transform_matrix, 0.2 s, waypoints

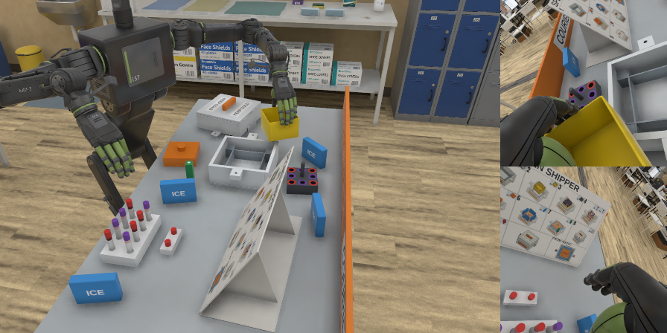R 468 -391 297, 0 1 -100, 100 0 0, 96, tips 15 -12 123, 21 106 124, 4 106 125, -13 107 122, -28 104 102. L 507 268 178, -1 -2 -100, -80 60 0, 96, tips 15 17 121, 21 -112 121, 4 -110 124, -13 -110 120, -28 -102 103. Base. Camera 1288 -823 865, -53 63 -57, 77 64 -1
right matrix: 0.003 1.000 -0.001 0.468 1.000 -0.003 0.005 -0.391 0.005 -0.001 -1.000 0.297; gripper: 0.096; thumb: 0.015 -0.012 0.123; index: 0.021 0.106 0.124; middle: 0.004 0.106 0.125; ring: -0.013 0.107 0.122; little: -0.028 0.104 0.102
left matrix: -0.602 -0.798 -0.012 0.507 -0.798 0.603 -0.017 0.268 0.021 -0.001 -1.000 0.178; gripper: 0.096; thumb: 0.015 0.017 0.121; index: 0.021 -0.112 0.121; middle: 0.004 -0.110 0.124; ring: -0.013 -0.110 0.120; little: -0.028 -0.102 0.103
base: 0.000 0.000 0.000

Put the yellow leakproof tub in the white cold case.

right matrix: 0.003 1.000 -0.001 0.467 1.000 -0.003 0.005 -0.391 0.005 -0.001 -1.000 0.297
left matrix: -0.716 -0.698 -0.013 0.499 -0.697 0.716 -0.023 0.213 0.025 -0.007 -1.000 0.183; thumb: 0.013 0.002 0.124; index: 0.021 -0.096 0.127; middle: 0.004 -0.102 0.125; ring: -0.012 -0.106 0.121; little: -0.028 -0.103 0.103
